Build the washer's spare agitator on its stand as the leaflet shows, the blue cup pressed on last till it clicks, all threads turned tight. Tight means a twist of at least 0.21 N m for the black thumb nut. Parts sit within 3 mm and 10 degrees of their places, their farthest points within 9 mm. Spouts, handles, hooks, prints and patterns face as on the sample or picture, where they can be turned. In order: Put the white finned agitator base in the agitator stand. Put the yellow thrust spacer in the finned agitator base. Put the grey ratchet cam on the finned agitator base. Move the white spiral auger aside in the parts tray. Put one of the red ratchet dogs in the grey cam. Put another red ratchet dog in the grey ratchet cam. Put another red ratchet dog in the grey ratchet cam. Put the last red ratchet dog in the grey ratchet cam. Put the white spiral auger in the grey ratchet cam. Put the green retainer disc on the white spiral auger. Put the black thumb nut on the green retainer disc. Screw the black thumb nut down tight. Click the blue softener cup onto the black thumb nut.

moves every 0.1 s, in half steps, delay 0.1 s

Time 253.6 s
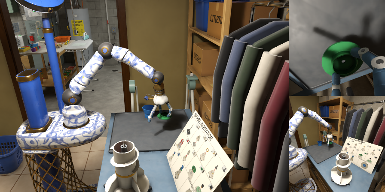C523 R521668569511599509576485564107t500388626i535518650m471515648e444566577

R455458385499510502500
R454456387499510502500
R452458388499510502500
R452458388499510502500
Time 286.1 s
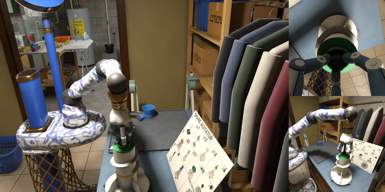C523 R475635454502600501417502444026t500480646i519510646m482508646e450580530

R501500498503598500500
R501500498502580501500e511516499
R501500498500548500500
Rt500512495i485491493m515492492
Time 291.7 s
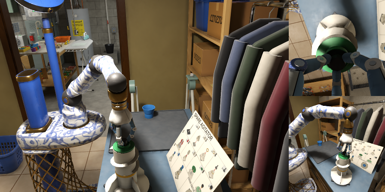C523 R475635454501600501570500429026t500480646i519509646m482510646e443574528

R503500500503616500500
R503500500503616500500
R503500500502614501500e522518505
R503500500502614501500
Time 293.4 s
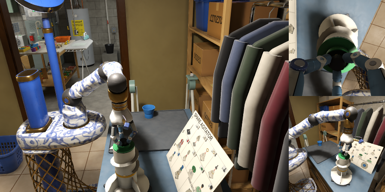C523 R475635454502600501402501520026t500480646i519509646m482511646e452583531

R500500500500494500500t500499500i501500500m499500500
R500500500500492500500t500499500i501501500m499501500
R500500500498488499500t500498500i501501500m499501500
R500500500498458499500t500498500i502501500m498501500e499498502
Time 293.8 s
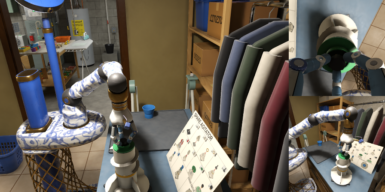C523 R475635454502600501401501515030t500478646i521511647m480511646e452583530

R500500500498422499500t500497500i502501500m498502500
R501500498498396499500
R500498500498384499500t500498500
R500498500498378499500i500501500e487486497
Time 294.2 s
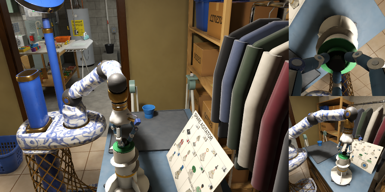C523 R475635454502600501409502458035t500475646i523512647m478513646e451581530

R498500499497376497500t500499500i500501500m499500500
R498500499497376497500t500499500
R499498502498376499500
R500498500497376500500i500501500e485490496
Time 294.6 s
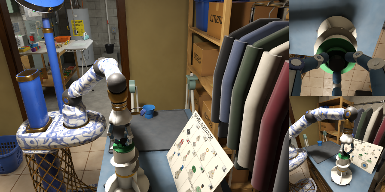C523 R475635454502600501475502403036t500474646i523513647m478513646e447577530

R501500498497378497500
R500498500497378497500
R497498500498376499500
R500500500497376500500
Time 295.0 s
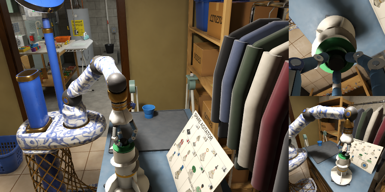C523 R475635454502600502560500420037t500474646i523513647m478513646e444574528

R501500498497378500500e487492494
R500498500498378499500
R500498500498376499500
R500500500497376497500
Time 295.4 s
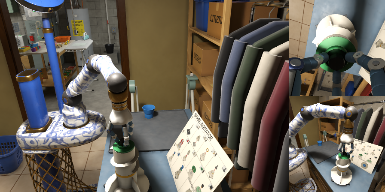C523 R475635454502600502600498496037t500474646i523513647m478513646e440572527

R500500500497378497500
R499500502497378500500e487494494
R498498499497378500500
R500498500498386499500
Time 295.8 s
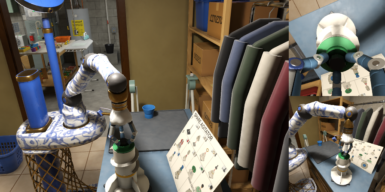C523 R475635454501600502566498575037t500474646i523513647m478513646e436570525

R500498500498402499500
R500500500498442499500
R500500500498478499500
hold
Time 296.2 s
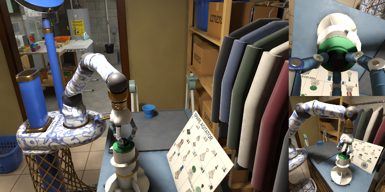C523 R475635454502600502515498599037t500474646i523513647m478513646e433569523

hold
R500500500500504500500t500502500i497498500m502499500
R500500500500506500500t500504500i496497500m504498500
R500500500500508500500t500504500i496497500
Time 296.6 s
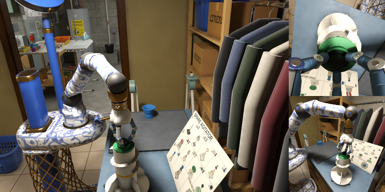C523 R475635454502600501516498599035t500475646i522513647m478513646e433569523

R500500500500508500500t500504500i495497500m504498500
R500500500500506500500t500504500i500500499m504498500
R500500500500510500500t500504500i500500499m500499500
R500500500502534501500t500502499i494497498m504498498
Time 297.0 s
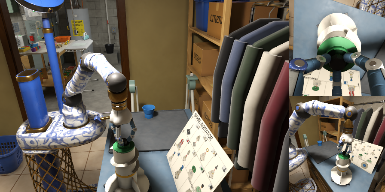C523 R475635454502600501521498598029t500479647i520511647m481511647e433569524

R500500500502562501500t500505498i488494496m509495496e515506507
R500500500502588501500t500508496i485492494m513492494
R502500501503604500500t500509496i485492493
R500500500503612500500t500510495i483493492m513492493
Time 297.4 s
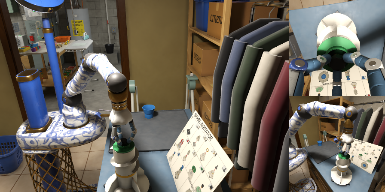C523 R475635454502600501565498576026t500480646i519510647m482511646e436570525

R500500500502616501500t500512494i482493491m514491492
R502500501503616503500i481492491m515490492
R502500501503616500500e522512508
R503498500503614500500m515491492
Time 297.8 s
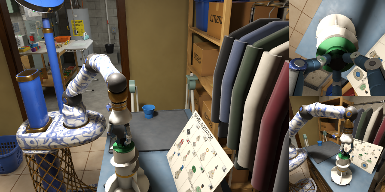C523 R475635454502600502600498504026t500480646i519509647m483510646e438571526

R503498500502614501500
R501500498503614503500
R502500501503616500500
R502500501503616500500e519512508
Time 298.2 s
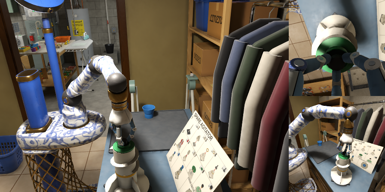C523 R475635454502600502570500429026t500479646i519509647m482509646e442574528

R502500501502614501500t500513494i482494492
R503500500503614503500
R503500500503616500500
R503500500503616500500
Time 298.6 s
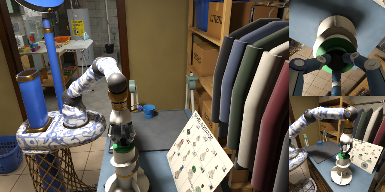C523 R475635454502600502495502400026t500479646i518509647m481509646e446576529

R502500501502614501500e519518505
R500500500502614501500
R502500501502614501500
R500500500503616500500
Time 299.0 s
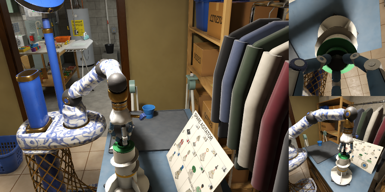C523 R475635454502600501423502436026t500480646i518510647m481510646e449579530

R500500500503614500500t500512495i484491492m517492492e517518501
R502500501503600500500
R502500501502578501500
R500498500502546501500
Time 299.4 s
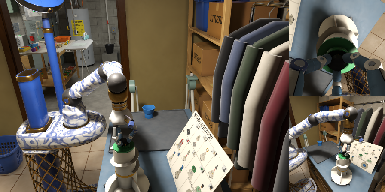C523 R475635454502600501400502507026t500480646i518510647m482511646e452583531

hold
Ri482492491
hold
Rt500509496i486494494m512493494
R502500501501498498500t500503499i495498498m504497498
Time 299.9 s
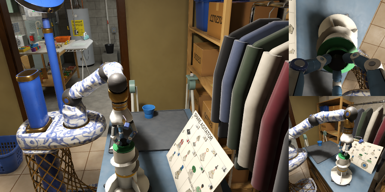C523 R475635454501600501402501520026t500480646i519510647m482511646e453584531

R502500501501494498500t500499500i501500500m499500500
R500500500498492499500t500499500i501500500m499501500
R500500500498488499500t500498500i501500500m499501500
R500500500500458500500t500498500i502501500m498501500
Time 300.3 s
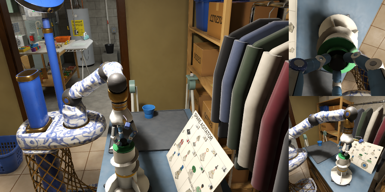C523 R475635454502600501401502515029t500479646i520511647m480511647e453583531

R500500500500422500500t500496500i503501500m497502500
R500498500498396499500t500498500e490488500
R500498500497382497500t500498500i502501500
R500500500497378497500t500499500
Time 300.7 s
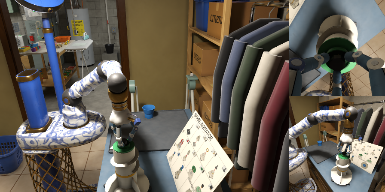C523 R475635454502600501409502458036t500475646i523512647m478513647e451581530

R498498499498376499500i500501499
R498498499498376499500t500499500e485488493
R500500500498378499500
R500500500498378499500
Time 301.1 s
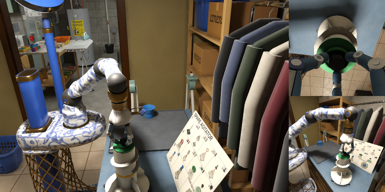C523 R475635454502600502475502403037t500474646i523513646m477513647e447578529

R498498499497376500500
R500498500497376497500
R500498500497378497500e485488496
R500500500498378499500
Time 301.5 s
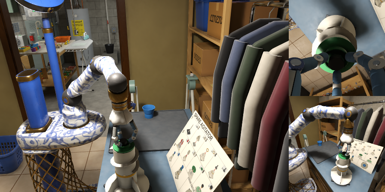C523 R475635454502600502560500420037t500474646i523513646m477514647e444575528

R500500500497376500500
R500500500497376500500
R499498502498378499500
R500498500498378499500
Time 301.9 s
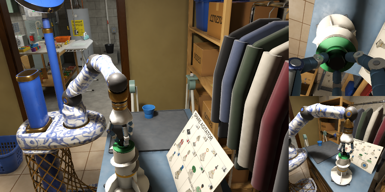C523 R475635454501600501600499496037t500474646i523513646m477514647e440572527

R500498497498376499500e487494494
R500500500497376500500
R500502500497378500500
R500500500498388499500
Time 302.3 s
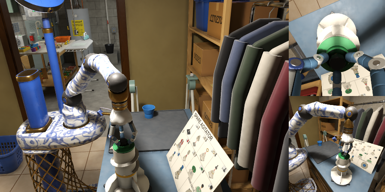C523 R475635454501600501566499575037t500474646i523513646m477514647e437571525

R498498499498404499500
R500498500498440499500
hold
hold
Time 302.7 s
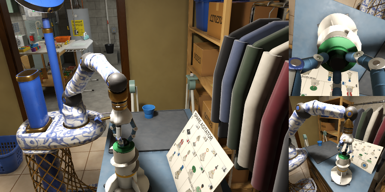C523 R475635454502600501515499599037t500474646i523513646m477514647e434569524

hold
R500500500500504500500t500505500i496498500m504497500
R500500500500506500500
R500500500500506500500m504497500
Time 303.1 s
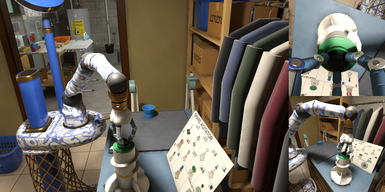C523 R475635454502600501516499599034t500476646i522512646m479512647e433569524

R499500502500506500500t500505500i496498500m504497500
R500500500500508500500i500501500m505497500
R500500500500512500500t500504498i494497497m507496497
R500500500502534501500t500515492i480489489m520489488
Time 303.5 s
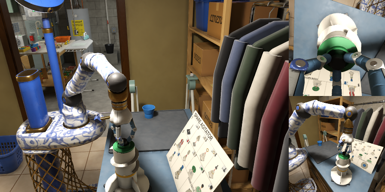C523 R475635454502600501522499598028t500480647i521512647m482511648e434569524

R499500502502560501500t500524486i468482479m530482477
R500500500502588501500t500519490i474486485m525485483
R500498500500606500500t500519490i474487484e520508511
R502498501503614500500t500522488i471486481m528483480
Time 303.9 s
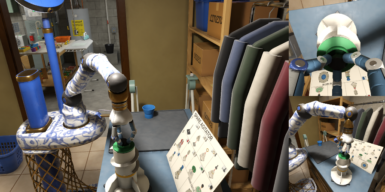C523 R475635454501600501565498576025t500481646i519510646m483510646e435570525

R502498501503614500500t500525486i468484478m530481477
R502498501503614500500t500527484i466483475m532480474
R502498501502614501500i465483475
R502498501502614501500e521512509
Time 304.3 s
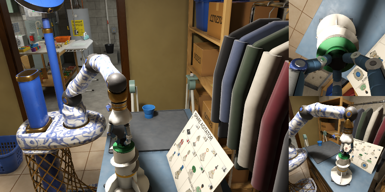C523 R475635454501600501600499504024t500481646i519509646m483510646e439571526

R503498500502616501500
R503498500503616500500
R503498500503614500500
R503498500500614500500
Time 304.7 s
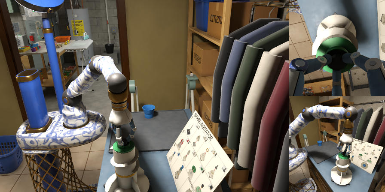C523 R475635454501600502570500429024t500481646i519509646m483510646e442574528

R503498500500614500500e521514509
R503498500503616500500
R504498498503616500500
R504498498502614501500i466484476
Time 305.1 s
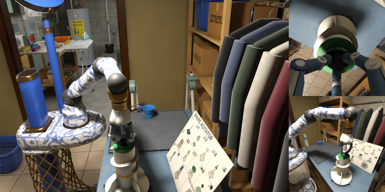C523 R475635454501600502495502400024t500481646i518509646m483510646e446577529

R503498500502614501500
R503498500500616500500e519516505
R503498500500616500500
R503498497503616500500i465486476m531478475
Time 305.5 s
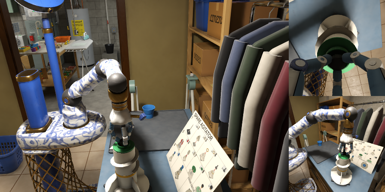C523 R475635454501600501423502436024t500481646i519508646m484511646e449579530

R503498497503610500500
R501498498500580500500i463488475m530475474
R501498498500548500500
R498498499500530500500t500524485i460493475m525468474e510510498
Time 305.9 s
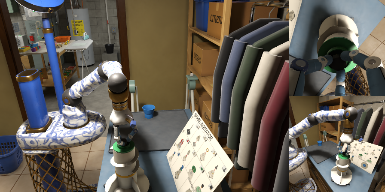C523 R476635454502600501400502496024t500483645i522504645m488517645e452582531

R500500500500496500500e500500500
Rt501524485i459497475m523465474
hold
Rt501524485i459497475m523465474
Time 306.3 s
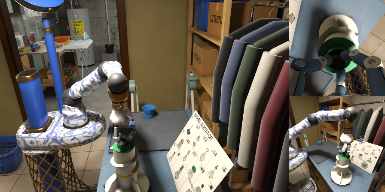C523 R476635454502600501400502497024t500483645i521504645m488516645e452582531

Rt501524485i459498475m522464473
R500500500500502500500
R500500500500508500500t501525485i458499475m522463473
R500500500500512500500t501525485i458500475
R500500500500512500500t501525485i458501475m522462472
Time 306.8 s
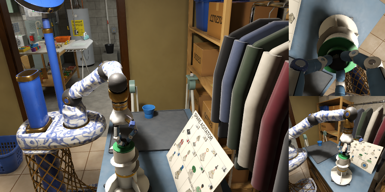C523 R476635454502600501400502498024t500483645i521504645m487516645e452582531

Rt502525485i458501475m522461472
Rt502524485i458502475m521461472
Rt502524485i458502475m522461471
Rt501520489i463496478m524467475
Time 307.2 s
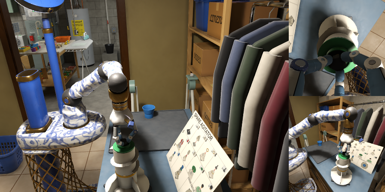C523 R476635454502600501400502502024t500483645i520506645m486515646e452582531

Rt501508496i485499494m510486493
Rt500499500i500500501m500500501
Rt500499500i501501500m499500500
R500498500t500499500i500502500m498500500
R500492500t500498500i500503500m497500500
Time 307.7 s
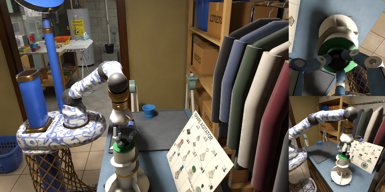C523 R476635454502600501400502503029t500480645i523505646m485517646e452582531

R499482502t500495500i502505500m494501500
R499476502t500494501i503506500m492499500
R499476502t500495501i502506500m494498500
R500484500t500497501i500504500m496497500
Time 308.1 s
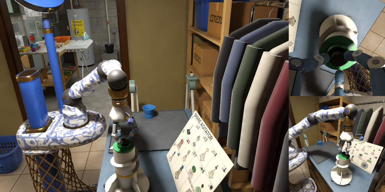C523 R475631454502600501400502503037t500475646i525510646m479517646e451581531

Rt500498500
Rt500498500m499499500
R500500500
R500498500t500497500i502502500m497501500
R500486503500496500500t500492500i507505500m492504500
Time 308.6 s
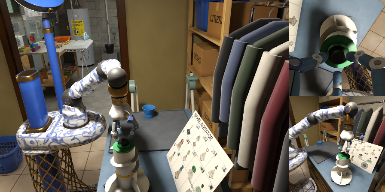C523 R476630454502600501400502503040t500472646i525513646m476514646e450581530

R501472511500490500500t500487500i511507500m488506500
R504470542500476500500t500483500i515509500m485508500
R510480576500462500500t500482500i516509500m484509500
R516500606500454500500t500482500i517510500m483510500e502458605
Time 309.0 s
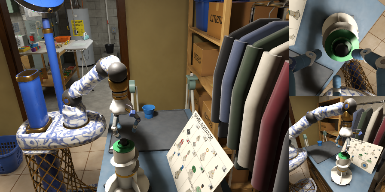C523 R476625460502600501400502491069t500457646i537521646m464521647e450578533

R516520619500450500500t500482500i517510500m483510500e496460618
R518534623499448502500t500485500i514508500m486508500e484462617
R516538625499448502500e473466608
R518538623500448500500e465470596
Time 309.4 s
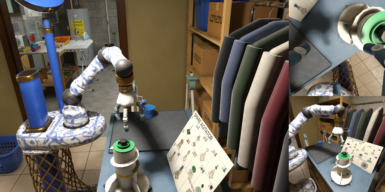C523 R480630484502600500410502456112t500436646i555532647m445532647e448569556

R518538623502450501500
R518538623502450501500
R518540623500450500500
R518538623500450500500
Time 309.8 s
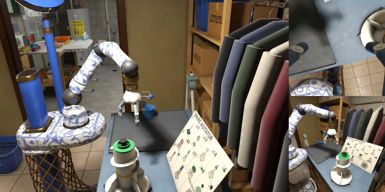C523 R484638510502600501432501427117t500434646i558533647m443533647e440563575

R518538623499450502500e459490557
R518538623502448501500e462494552
R518540623502448501500
R516538622500450500500
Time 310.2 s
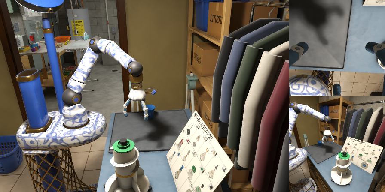C523 R488646536501600500464501407117t500434646i558533647m443533647e431561588

R518538623500450500500
R516538625500450500500
R518538623502450501500
R518538623503450500500e492514535
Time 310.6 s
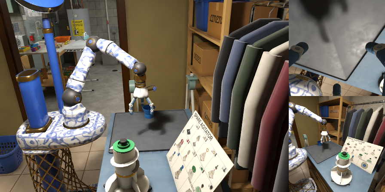C523 R492655562500600499499499400117t500434646i558533647m443533647e425561596

R518538623501450498500
R516538625501448498500
R516538625501448498500
R518538623502450501500
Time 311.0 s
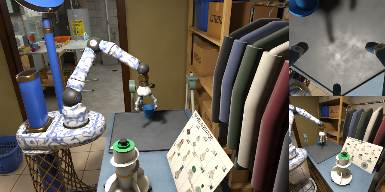C523 R495663588500600500536500407117t500434646i558533647m443533647e424564603

R518538623502450501500
R517536618501452498500e511538540
R515534608501456498500e511538540
R512526583501466498500e511530527
